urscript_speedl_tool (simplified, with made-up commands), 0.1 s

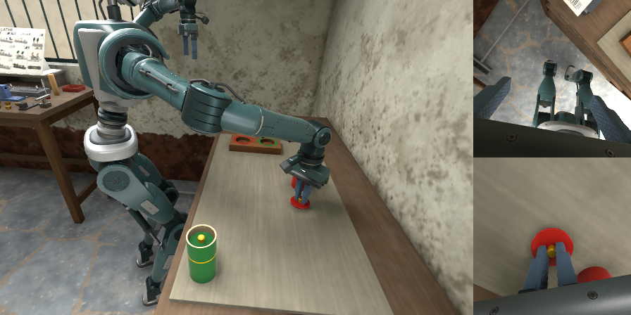R 211 464 565, -1 100 -1, -69 0 72, 12. L -199 161 1156, 0 100 0, 44 0 -90, 110. Base. Camera 1321, 2 51 86, 100 -4 0

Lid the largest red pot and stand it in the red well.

right: speedl(in_tool([0.001, -0.001, -0.050, 0.00, 0.00, 0.00]), a=5)
right: rq_move(255)
left: speedl(in_tool([0.000, 0.000, 0.000, 0.00, 0.00, 0.00]), a=5)
left: rq_move(0)
set_base([0.000, 0.000, 0.00])
